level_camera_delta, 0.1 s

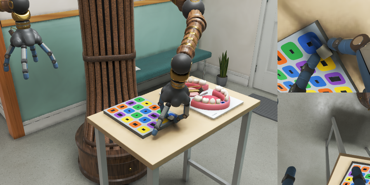R -504 457 1247, 0 100 0, 99 0 13, 195, tips 0 -110 179, 109 0 179, 0 109 179, -109 0 179. L 135 657 1112, -8 97 22, 81 20 -55, 27, tips 0 23 179, 145 0 158, 0 -24 179, -145 0 158. Base. Camera 689, -1 43 90, 100 2 0

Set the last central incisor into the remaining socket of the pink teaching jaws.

R500500500 L500501499499503500493t500495500i500500500m500504500r500500500 B500500500
